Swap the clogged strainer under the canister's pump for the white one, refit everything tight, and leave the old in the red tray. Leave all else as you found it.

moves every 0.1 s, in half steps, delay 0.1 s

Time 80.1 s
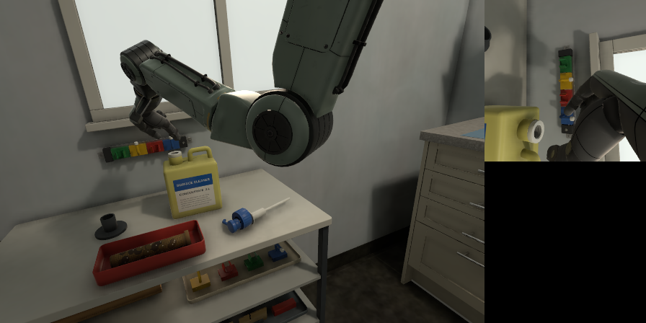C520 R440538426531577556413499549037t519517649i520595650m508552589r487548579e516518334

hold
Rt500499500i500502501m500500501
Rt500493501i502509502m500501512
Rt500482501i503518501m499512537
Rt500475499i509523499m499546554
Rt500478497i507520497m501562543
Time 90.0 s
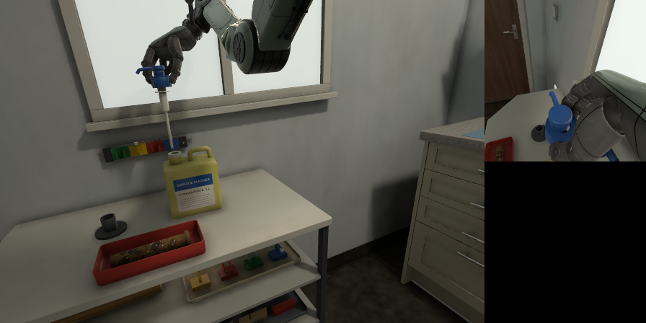C520 R443498434486587452403499526046t518523649i531587650m509587650r487551567e512488386

R503536499501502503500
R501550498
R501564498500504500500
R500572500500506500500
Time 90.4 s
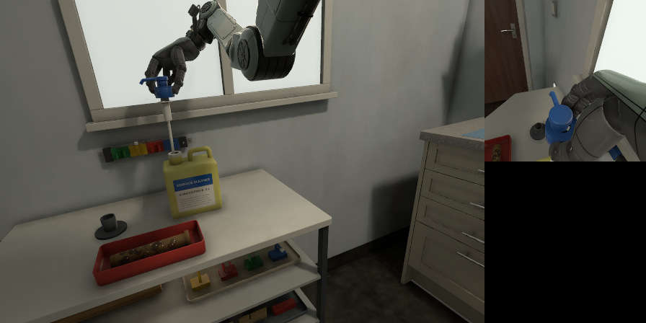C520 R443508433485587453404498527046t518523649i531587650m509587650r487551567e514493382

R502574501500506500500
R503572499500504500500t503526494m499487496
R501562498500504500500
R500546500
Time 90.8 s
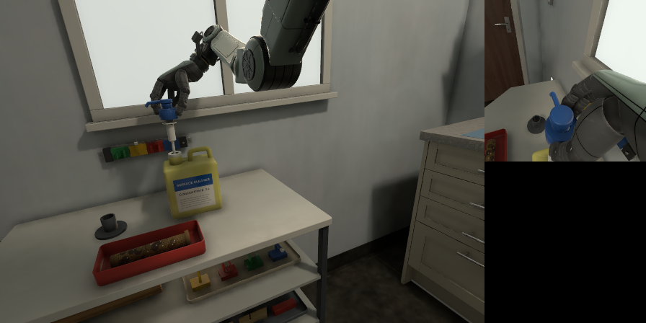C520 R444522433483586453405498530046t518523649i531587650m509587650r487551567e516497379

R500532500
R500528500
R500526500
R499526497
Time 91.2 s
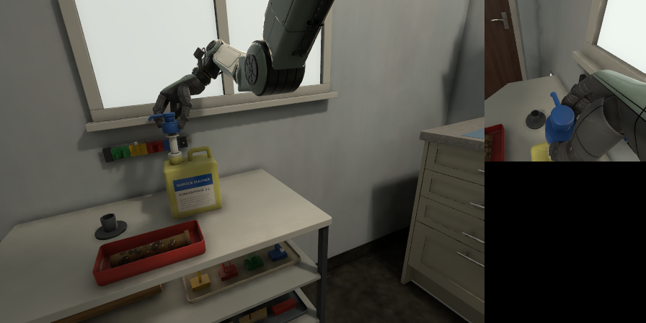C520 R444531433483586453405498532046t519523649i531587650m508587650r487551567e516498377

R499530496t504526494
R499532496
R499534496
R499534496
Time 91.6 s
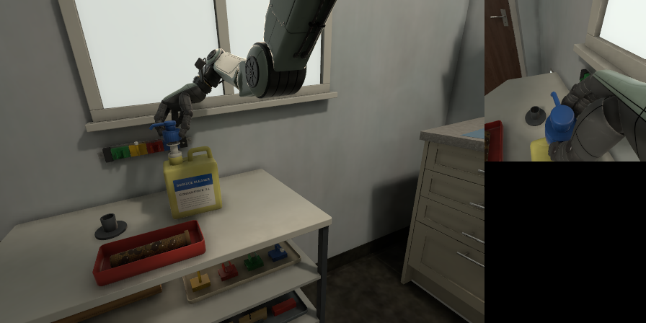C520 R443538433483586453405498532046t520522649i531587650m508587650r487551567e517499376

R499532497
R499528497
R500526500
R500526500
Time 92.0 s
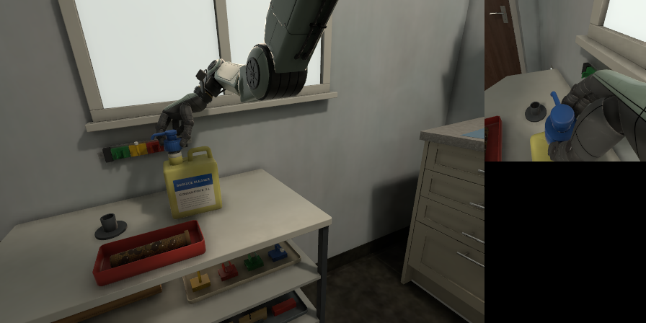C520 R443545432483586453405498532046t520522649i531587650m508587650r487551567e517500375

R500524500
R501522498
R501514498
hold
